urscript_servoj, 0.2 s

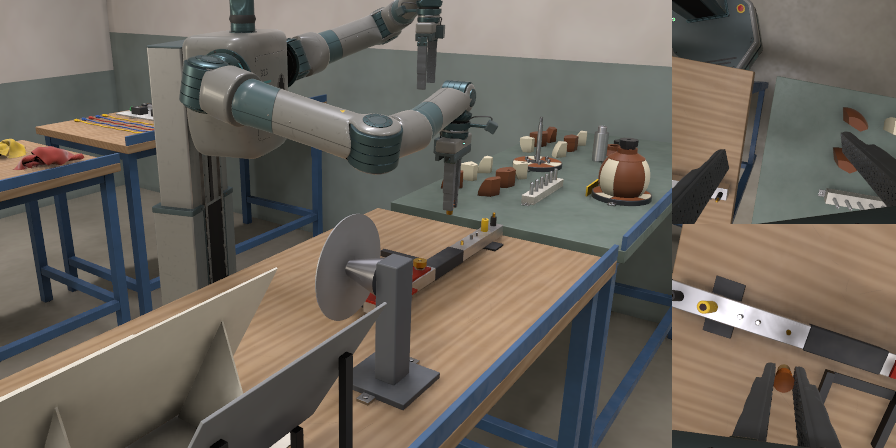R joints 77 16 -78 95 -101 100 86, 592 -14 136, -1 -1 -100, -16 -99 1, 20. L joints 112 68 -83 121 -68 109 -123, 447 378 370, 0 0 -100, 0 100 0, 128. Torso joints 767. Base. Camera 830 -1605 648, -30 89 -33, 95 31 -1
servoj([1.3508, 0.2870, -1.3575, 1.6626, -1.7658, 1.7454, 1.4951]) # right
rq_move(215) # right
servoj([1.9598, 1.1816, -1.4446, 2.1066, -1.1820, 1.9035, -2.1411]) # left
rq_move(0) # left
set_torso([0.767])
set_base([0.000, 0.000, 0.0000])

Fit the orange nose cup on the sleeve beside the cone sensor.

servoj([1.3780, 0.1083, -1.3712, 1.4067, -1.7958, 1.7102, 1.4209]) # right
rq_move(255) # right
servoj([1.9599, 1.1818, -1.4442, 2.1068, -1.1809, 1.9029, -2.1408]) # left
set_base([0.000, 0.000, -0.0001])
